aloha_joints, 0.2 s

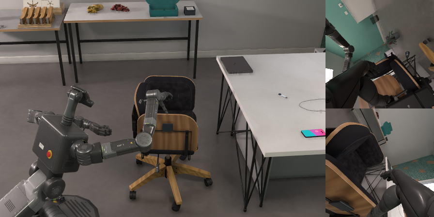R joints 120 31 -60 74 64 -70 -13, 780 -170 905, 46 -20 -86, 68 71 20, 96, tips 15 -15 122, 21 108 123, 4 108 125, -13 109 121, -28 103 103. L joints 32 68 -33 114 -21 22 -9, 555 205 618, 93 -34 -17, 34 94 0, 70, tips 15 -4 124, 21 -89 125, 4 -89 125, -12 -90 121, -27 -92 108. Torso joints 39. Base. Camera -637 -1735 2197, 56 64 -53, 75 -66 1
[0.558, 1.190, -0.573, 1.995, -0.361, 0.388, -0.152, 0.73, 0.015, -0.004, 0.124, 0.021, -0.089, 0.125, 0.004, -0.089, 0.125, -0.012, -0.090, 0.121, -0.027, -0.092, 0.108, 2.087, 0.539, -1.045, 1.292, 1.110, -1.218, -0.226, 1.00, 0.015, -0.015, 0.122, 0.021, 0.108, 0.123, 0.004, 0.108, 0.125, -0.013, 0.109, 0.121, -0.028, 0.103, 0.103, 0.039, 0.000, 0.000, 0.000]

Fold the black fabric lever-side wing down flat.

[0.557, 1.190, -0.572, 1.996, -0.361, 0.387, -0.152, 0.74, 0.015, -0.004, 0.124, 0.021, -0.089, 0.125, 0.004, -0.088, 0.125, -0.012, -0.090, 0.121, -0.027, -0.092, 0.108, 1.997, 0.583, -1.049, 1.367, 1.073, -1.160, -0.202, 1.00, 0.015, -0.009, 0.124, 0.021, 0.102, 0.125, 0.004, 0.102, 0.126, -0.013, 0.103, 0.122, -0.028, 0.102, 0.104, 0.039, 0.000, 0.000, 0.000]
